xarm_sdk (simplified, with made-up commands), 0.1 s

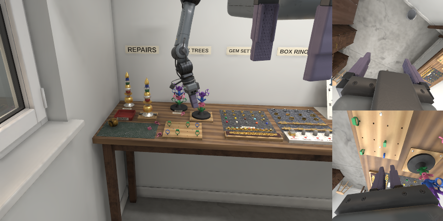R 55 -458 121, -23 19 -95, -6 -98 -19, 17. L 292 448 562, 0 0 -100, 0 -100 0, 94. Base. Camera 514 715 628, -23 -89 -39, -97 25 -1
right.set_servo_cartesian([55.4, -457.7, 121.1, -169.0, 13.9, -0.7])
right.set_gripper_position(153)
left.set_servo_cartesian([291.7, 447.8, 561.6, -179.9, 0.0, -0.1])
left.set_gripper_position(850)
base.move(0.0, 0.0, 0.0)

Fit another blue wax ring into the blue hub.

right.set_servo_cartesian([62.1, -437.8, 82.0, -175.7, 19.5, -13.6])
left.set_servo_cartesian([291.7, 447.9, 561.6, -180.0, 0.0, -0.1])
